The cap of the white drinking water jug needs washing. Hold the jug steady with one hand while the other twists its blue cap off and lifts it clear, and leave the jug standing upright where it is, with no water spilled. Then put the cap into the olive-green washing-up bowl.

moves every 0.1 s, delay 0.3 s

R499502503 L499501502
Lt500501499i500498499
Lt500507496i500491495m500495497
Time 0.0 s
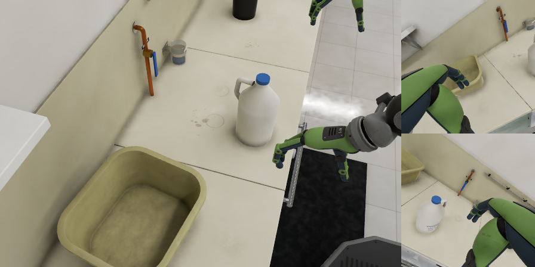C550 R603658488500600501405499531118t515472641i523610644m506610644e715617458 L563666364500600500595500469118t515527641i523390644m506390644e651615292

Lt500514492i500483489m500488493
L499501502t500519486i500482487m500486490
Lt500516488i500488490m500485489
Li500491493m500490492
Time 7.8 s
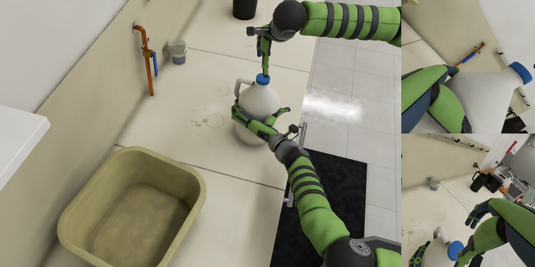C550 R549678468500600500499500600082t515493643i523589644m506589644e644641444 L552724469509507599600500491118t515551624i523382639m506383640e579693327

Lm500505502
Lt500499501i500502501m500501500
Lt499490508i500511503m500505500
Lt499480513i499520504m500510500
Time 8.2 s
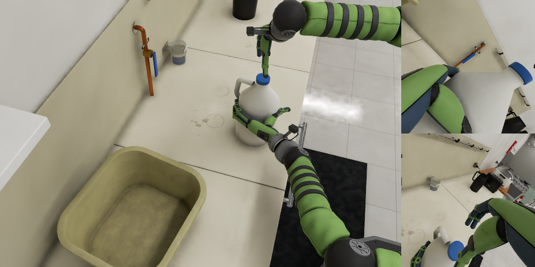C550 R549678468500600500499500600082t515493643i523589644m506589644e644641444 L552724469509507599600501491118t515551624i523380639m506388643e579693327

Lt499473516i499526503m500515500
Lt500477513i499523503m500515500
Lt500479511i499523504m500517501
Li499521504m500516501
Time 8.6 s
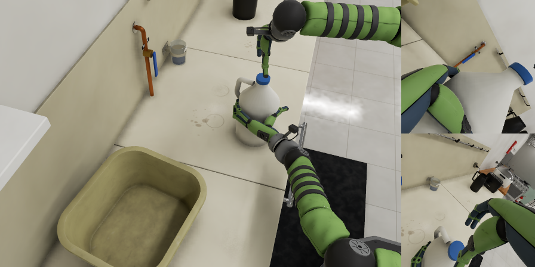C550 R549678468500600500499500600082t515493643i523589644m506589644e644641444 L552724469509507599600500491118t515541632i523389640m506390643e579693327

L499503502499500500500t499480508i499530503m500525499
Lt500471509i499529502m500524498
hold
R499503502t500503501i500497500m500497500 Lt500470509m500520498
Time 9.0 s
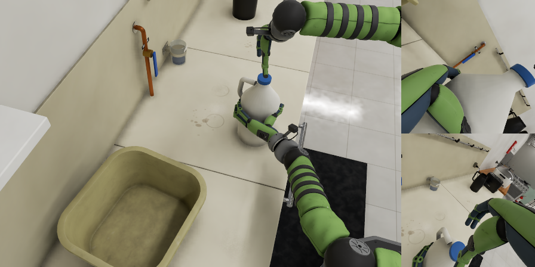C550 R549678468500600500499500600082t515493643i523589644m506589644e644641444 L552724469509507599600500491118t515531639i523397643m506398644e579693327

R501509502t500505501i500495500m500495500
R503517501m500495500 Lm499521497
R505527501t500504501i500495500m500495500
R505534501t500505501i500495500m500495500 Lt499478506i498527500m499521498
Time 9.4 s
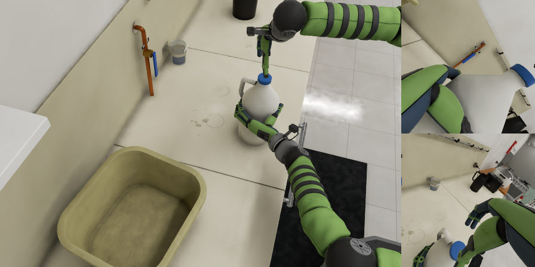C550 R550679468500600500498500600077t515495644i523587644m506587644e644641444 L552724469509507599600500491113t516528641i523399644m507400645e579693327

R503533501499501500500t500505501i500495500m500495500
R501526501i500495500m500495500
R499515501t500504501i500495500m500495500
Rt499504500i500495500m500495500
